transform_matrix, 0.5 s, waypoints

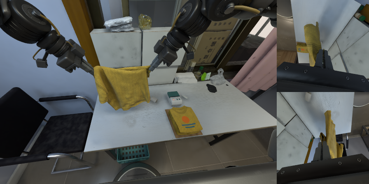R 502 -106 425, 24 44 -87, -97 13 -21, 3. L 498 158 424, 25 -43 -87, 97 15 21, 4. Base. Camera 131 -8 649, 70 -7 -71, -9 -100 0
right matrix: -0.018 -0.970 0.244 0.502 -0.891 0.127 0.437 -0.106 -0.454 -0.209 -0.866 0.425; gripper: 0.003
left matrix: -0.038 0.966 0.255 0.498 0.892 0.148 -0.428 0.158 -0.451 0.211 -0.867 0.424; gripper: 0.004
base: 0.000 0.000 0.000

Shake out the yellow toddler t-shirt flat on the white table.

right matrix: 0.039 -0.976 0.212 0.528 -0.897 0.059 0.437 -0.108 -0.439 -0.208 -0.874 0.416; gripper: 0.002
left matrix: -0.117 0.965 0.233 0.471 0.907 0.199 -0.371 0.116 -0.405 0.168 -0.899 0.415; gripper: 0.002
